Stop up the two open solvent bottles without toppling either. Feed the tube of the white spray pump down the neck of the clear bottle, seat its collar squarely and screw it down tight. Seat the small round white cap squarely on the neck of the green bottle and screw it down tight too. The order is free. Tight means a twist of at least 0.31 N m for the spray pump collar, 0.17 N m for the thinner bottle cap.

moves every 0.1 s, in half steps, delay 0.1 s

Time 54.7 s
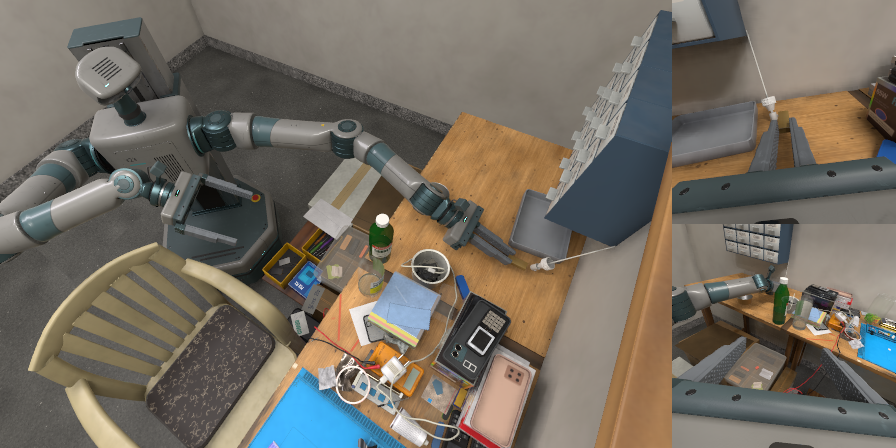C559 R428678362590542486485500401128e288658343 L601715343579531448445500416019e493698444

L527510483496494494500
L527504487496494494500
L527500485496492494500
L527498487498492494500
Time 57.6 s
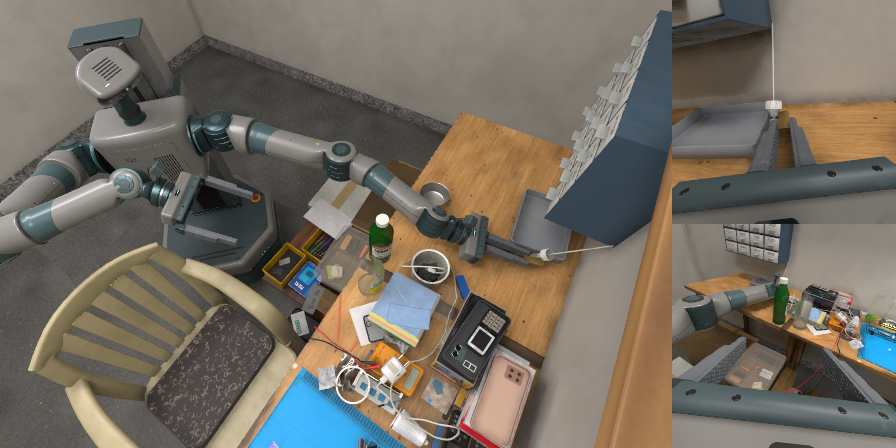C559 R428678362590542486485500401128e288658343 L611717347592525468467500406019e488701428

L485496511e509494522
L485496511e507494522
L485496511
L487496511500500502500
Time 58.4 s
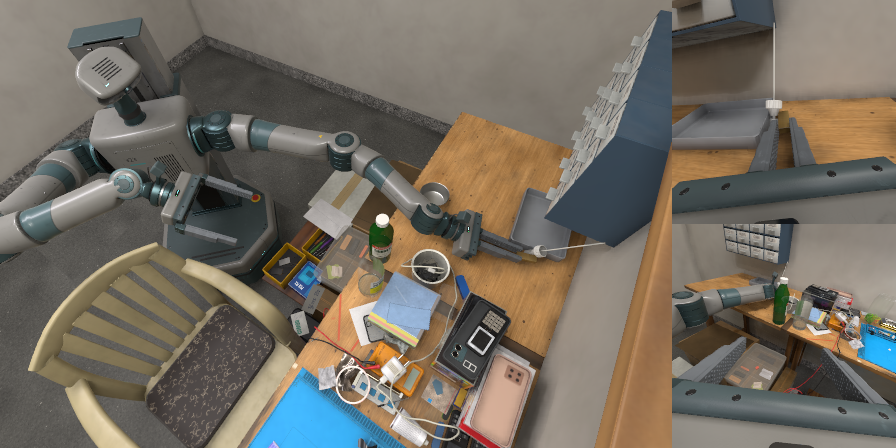C559 R428678362590542486485500401128e288658343 L608717349591526468467500406019e491699436

hold
hold
L496496504
L492496504
L490496506
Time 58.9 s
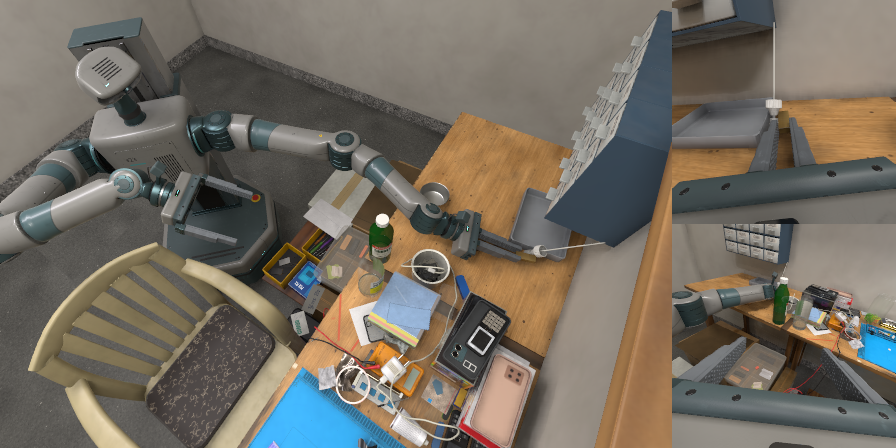C559 R428678362590542486485500401128e288658343 L607717349591526468467500406019e491700437

L486494507
L486494509
L486496509
L488496509500500502500
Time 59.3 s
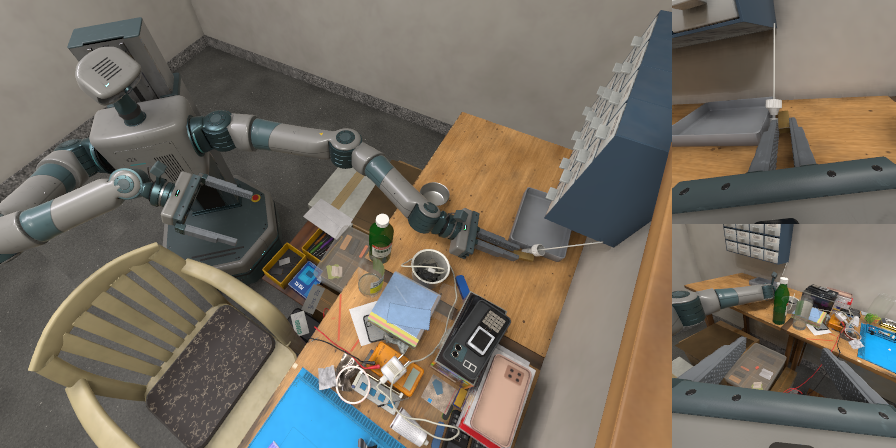C559 R428678362590542486485500401128e288658343 L606717350591525468467500406019e492700440

L490496508
hold
hold
hold
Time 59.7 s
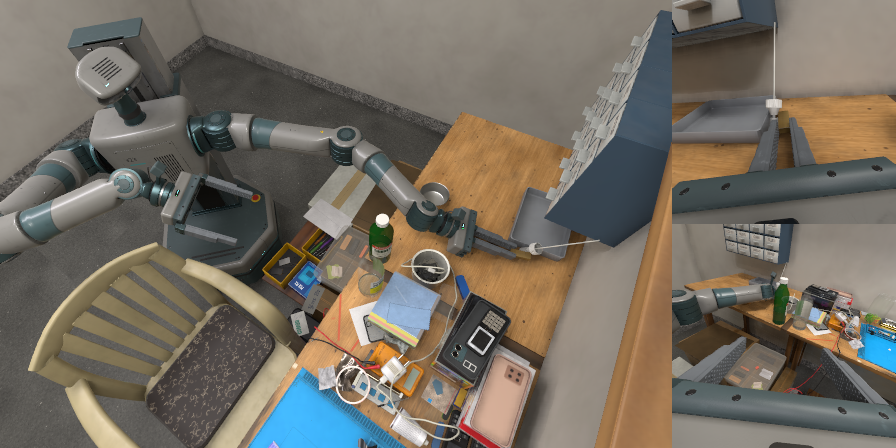C559 R428678362590542486485500401128e288658343 L605717351591526468467500406019e492699441

L496496500
hold
hold
hold
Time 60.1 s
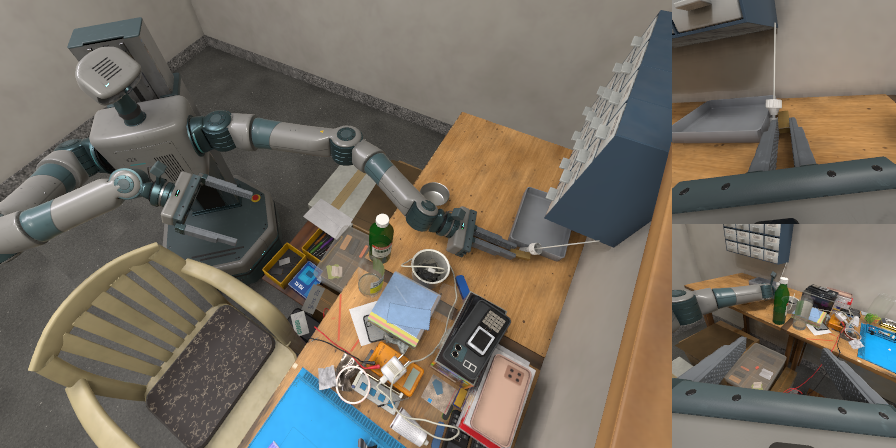C559 R428678362590542486485500401128e288658343 L605717351591526468467500406019e492699441

hold
hold
hold
L500496500
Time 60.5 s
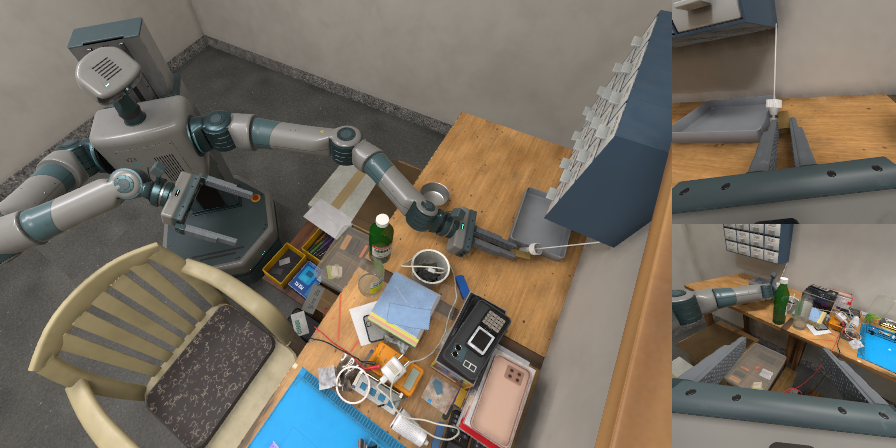C559 R428678362590542486485500401128e288658343 L605717351591526468467500406019e492699441

hold
L500496498
L498496496
L498496496500502498500
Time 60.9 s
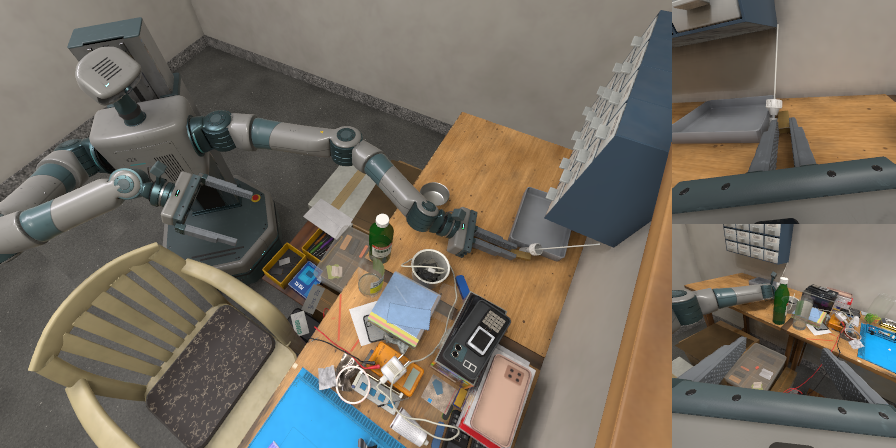C559 R428678362590542486485500401128e288658343 L605717351591526468467500406019e492699440

L500496496
L500496498
L500496496500502500500
L500496496
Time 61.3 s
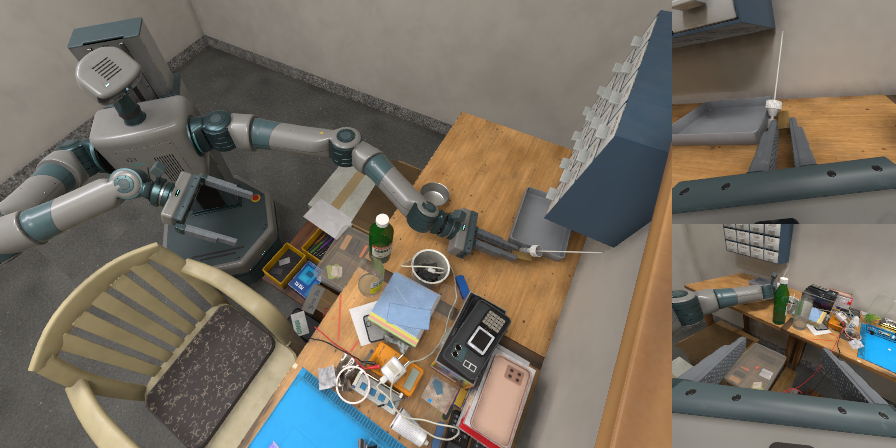C559 R428678362590542486485500401128e288658343 L605717350591526467466500406019e492700440

L500496496500502500500
L498496496500504500500
L496496494500506500500
L494496496
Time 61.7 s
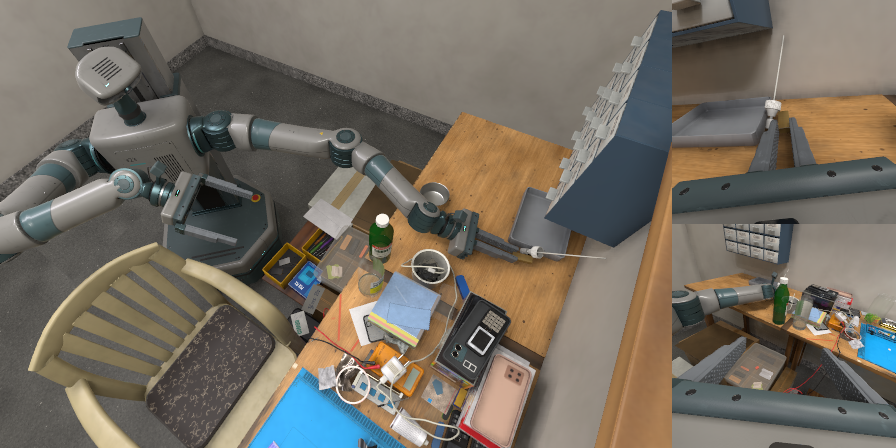C559 R428678362590542486485500401128e288658343 L605717348590526465464500407019e492699439

L494496496500504500500
hold
hold
hold
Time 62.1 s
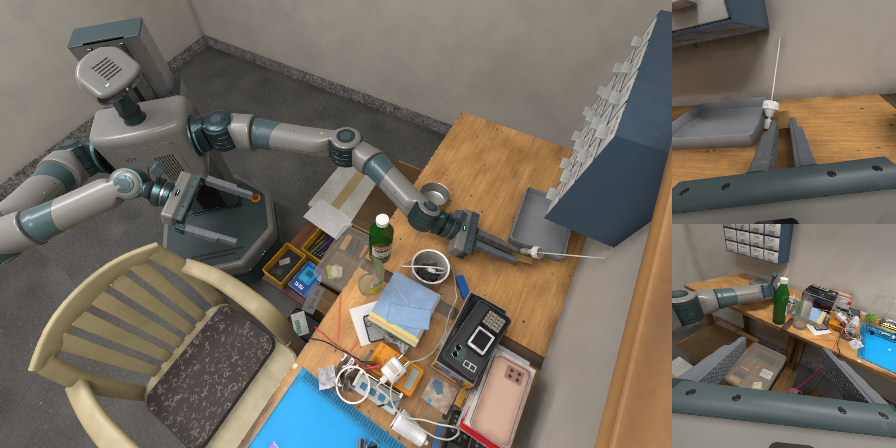C559 R428678362590542486485500401128e288658343 L605717348589526464463500407019e492699440

hold
L494494500500506502500
L488490499500510502500
L482484499502520504500
L476478497502530506500
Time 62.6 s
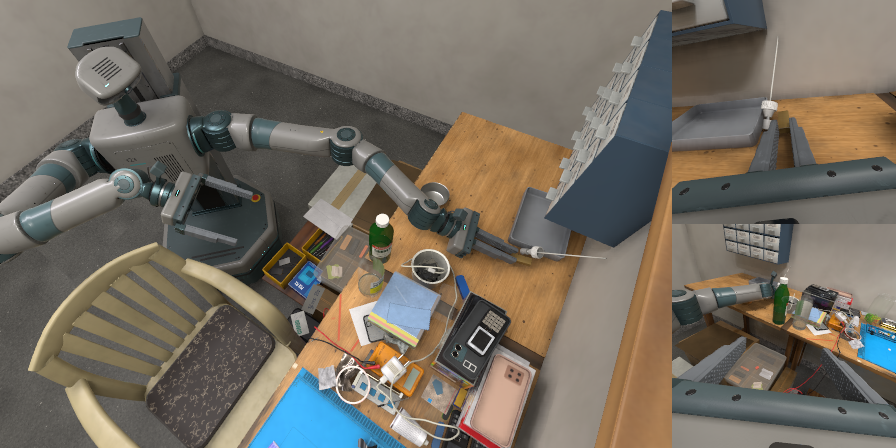C559 R428678362590542486485500401128e288658343 L604717347587528460458500409019e492699442

L472474499504538508500
L468474500504544508500
L464478496504548506500
L459482488502548504500
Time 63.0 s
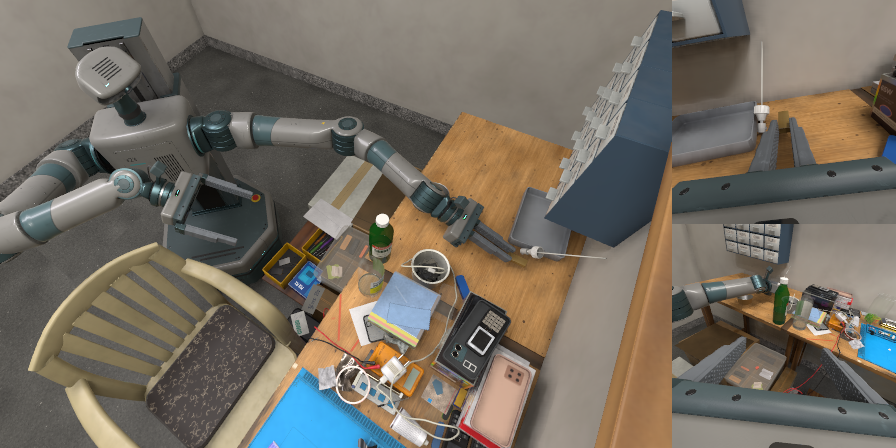C559 R428678362590542486485500401128e288658343 L598713347573533440436500423019e494697451

L455488482502548502500
L453494476502548502500
L451496474502550502500
L449498473502550502500
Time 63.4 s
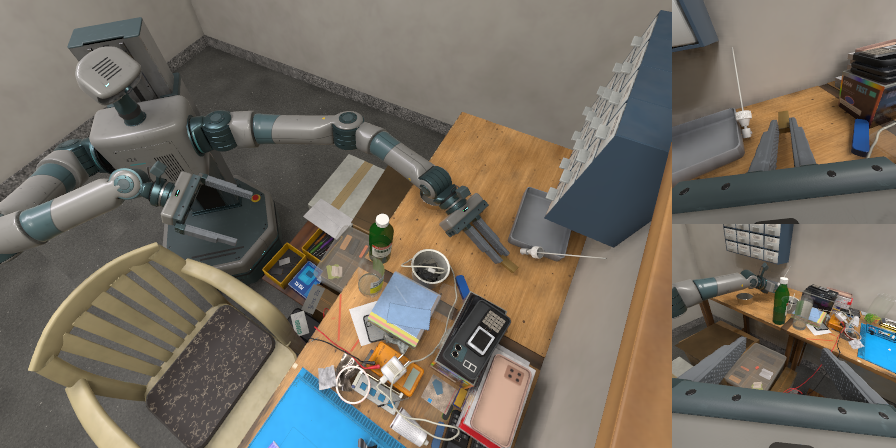C559 R428678362590542486485500401128e288658343 L593713344556535425420500440019e494696454

L445498473500550500500
L445496473500550500500
L447498475500548500500
L449500477500544500500
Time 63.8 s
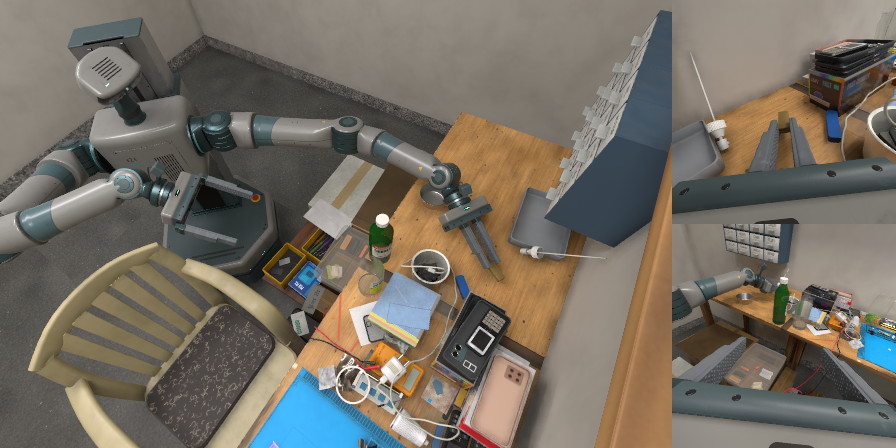C559 R428678362590542486485500401128e288658343 L584713339530536412405500467019e493698448

L457508482500534500500
L467516488500524500500
L480522495500514500500
L488526499
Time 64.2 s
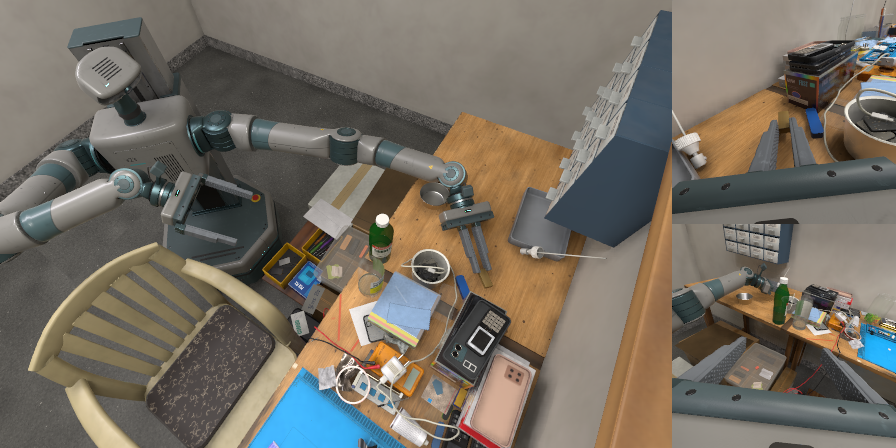C559 R428678362590542486485500401128e288658343 L579716336518536408402500480019e491698437

L494522502
L494516504
L494508502
L494502502
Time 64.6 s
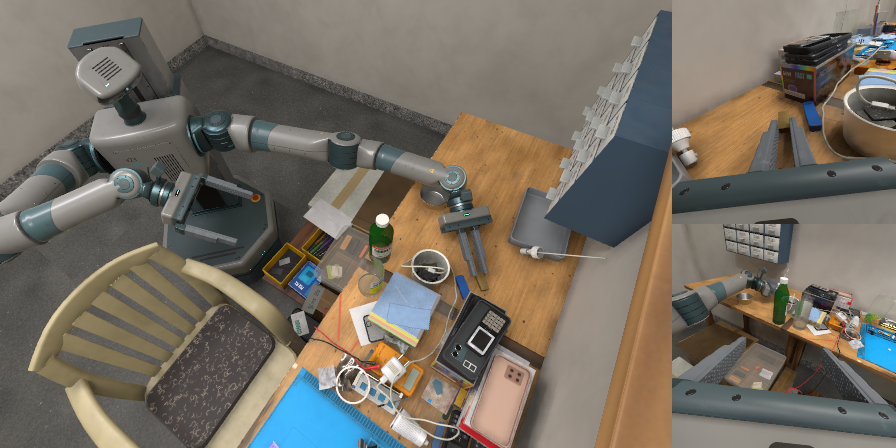C559 R428678362590542486485500401128e288658343 L579720336518536408402500481019e491699436

hold
hold
hold
L496498502502500500525
hold
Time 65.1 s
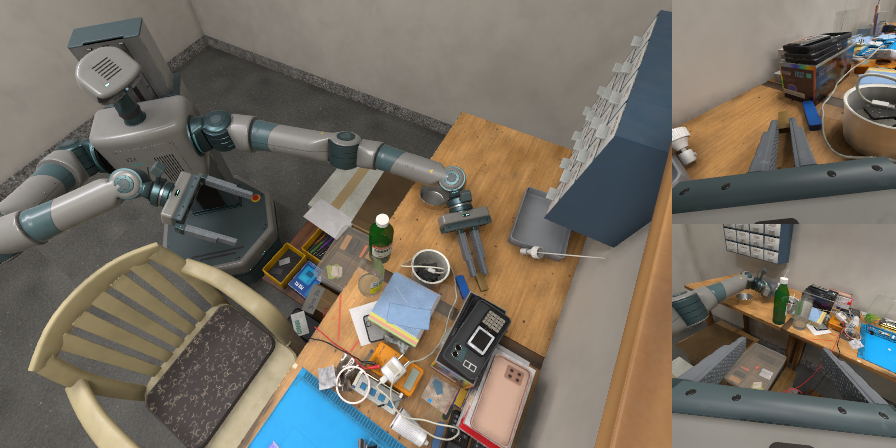C559 R428678362590542486485500401128e288658343 L579720336518536408402500481037e491699436

hold
hold
hold
hold
L494494502
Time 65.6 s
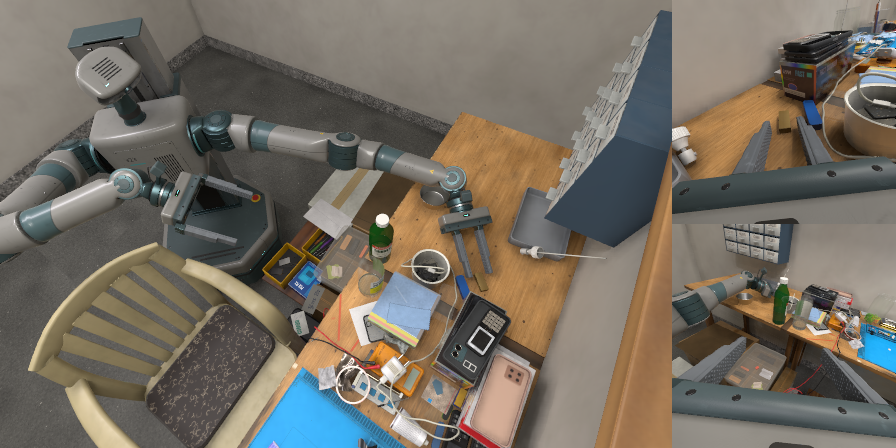C559 R428678362590542486485500401128e288658343 L579720336518537409402500481044e491699435

L494490504
L494482508
L495470514498498500500
L499460520498494498500
L509458524498486496500
